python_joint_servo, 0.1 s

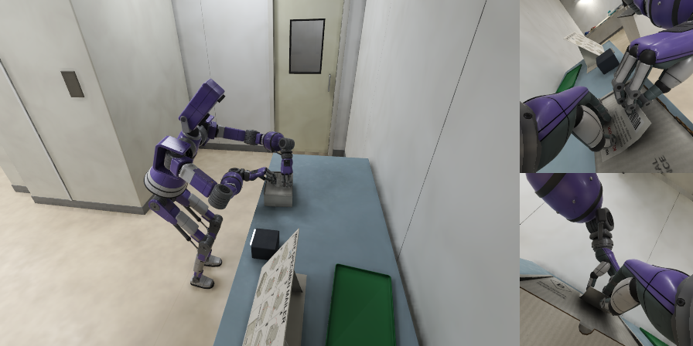R joints 99 29 -104 122 -28 -93 102, 541 -4 112, 79 8 -61, 61 3 79, 0, tips 15 42 123, 21 53 125, 5 54 125, -12 50 120. L joints 101 19 -61 65 90 -73 -44, 605 0 95, 1 -3 -100, -14 99 -3, 26, tips 15 -26 124, 21 -67 126, 4 -67 125, -13 -68 121. Torso joints 382. Base. Camera 738 -1290 995, -18 82 -54, 98 18 -4
right.servo_j([1.721, 0.510, -1.820, 2.127, -0.487, -1.619, 1.775])
right.gripper.move(0.000)
right.move_thumb(0.015, 0.042, 0.123)
right.move_index(0.021, 0.053, 0.125)
right.move_middle(0.005, 0.054, 0.125)
right.move_ring(-0.012, 0.050, 0.120)
left.servo_j([1.767, 0.329, -1.065, 1.140, 1.569, -1.277, -0.771])
left.gripper.move(0.026)
left.move_thumb(0.015, -0.026, 0.124)
left.move_index(0.021, -0.067, 0.126)
left.move_middle(0.004, -0.067, 0.125)
left.move_ring(-0.013, -0.068, 0.121)
torso.move(0.382)
base.move(0.000, 0.000, 0.000)

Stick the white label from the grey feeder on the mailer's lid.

right.servo_j([1.727, 0.512, -1.812, 2.127, -0.470, -1.612, 1.771])
right.move_thumb(0.015, 0.046, 0.121)
right.move_index(0.021, 0.049, 0.123)
right.move_middle(0.005, 0.052, 0.124)
left.servo_j([1.755, 0.327, -1.066, 1.131, 1.570, -1.269, -0.783])
left.move_index(0.021, -0.067, 0.125)
left.move_middle(0.004, -0.066, 0.125)
